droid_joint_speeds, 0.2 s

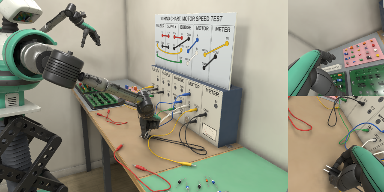R joints 88 102 -110 99 125 -35 -52, 371 -480 16, -4 9 -99, 91 42 0, 9, tips 14 31 124, 16 64 125, 7 44 65, -10 42 58, -22 41 53. L joints 98 40 -62 108 65 -101 58, 512 113 353, 0 0 -100, -100 0 0, 96, tips 15 12 123, 21 -106 124, 4 -106 125, -13 -107 122, -28 -104 102. Torso joints 254. Base. Camera -320 -1164 510, 67 67 -31, 70 -71 -1

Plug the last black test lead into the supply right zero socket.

[-0.04, 0.03, 0.01, 0.10, -0.07, 0.06, 0.08, 1.00, 0.000, 0.000, 0.000, 0.000, 0.000, 0.000, 0.000, 0.000, 0.000, 0.000, 0.000, 0.000, 0.000, 0.000, 0.000, 0.00, -0.01, -0.01, -0.01, -0.01, 0.00, 0.00, 0.00, 0.000, 0.000, 0.000, 0.000, 0.000, 0.000, 0.000, 0.000, 0.000, 0.000, 0.000, 0.000, 0.000, 0.000, 0.000, 0.000, 0.000, 0.000, 0.00]
